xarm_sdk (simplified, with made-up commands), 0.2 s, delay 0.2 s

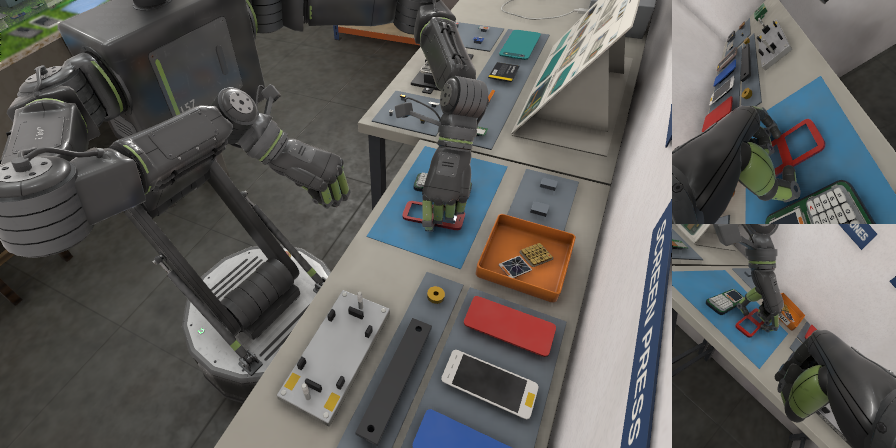R 401 -2 92, 16 8 -98, 89 43 18, 0, tips 21 44 81, 17 48 124, 6 44 75, -10 40 66, -23 39 60. L 520 143 0, 1 0 -100, -33 94 0, 26, tips 16 -18 108, 16 -76 108, 6 -44 70, -10 -40 62, -21 -39 56. Base. Camera 822 -403 655, -49 47 -73, 76 65 -9
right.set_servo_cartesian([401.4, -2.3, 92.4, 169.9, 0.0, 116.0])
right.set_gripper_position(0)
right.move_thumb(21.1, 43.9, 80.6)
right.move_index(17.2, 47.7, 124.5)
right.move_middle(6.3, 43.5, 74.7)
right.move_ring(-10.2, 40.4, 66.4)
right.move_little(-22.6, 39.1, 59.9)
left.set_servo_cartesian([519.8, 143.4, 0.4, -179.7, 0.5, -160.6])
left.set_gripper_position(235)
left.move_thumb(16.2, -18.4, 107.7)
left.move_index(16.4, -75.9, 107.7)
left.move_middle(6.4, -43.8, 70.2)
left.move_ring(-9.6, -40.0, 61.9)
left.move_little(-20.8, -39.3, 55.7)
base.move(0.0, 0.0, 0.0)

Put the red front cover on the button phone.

right.set_servo_cartesian([401.3, -2.3, 92.4, 169.9, 0.0, 116.0])
right.move_thumb(21.5, 43.7, 80.3)
right.move_index(16.8, 47.7, 124.8)
right.move_middle(6.2, 43.6, 74.7)
right.move_ring(-10.2, 40.4, 66.3)
left.set_servo_cartesian([519.5, 143.4, 20.2, -179.7, 0.5, -160.6])
left.set_gripper_position(100)
left.move_thumb(17.6, -35.1, 102.1)
left.move_index(18.8, -59.1, 101.8)
left.move_middle(6.4, -43.9, 66.1)
left.move_ring(-9.6, -40.0, 58.0)
left.move_little(-20.7, -39.9, 52.7)
base.move(-0.1, 0.0, 0.0)
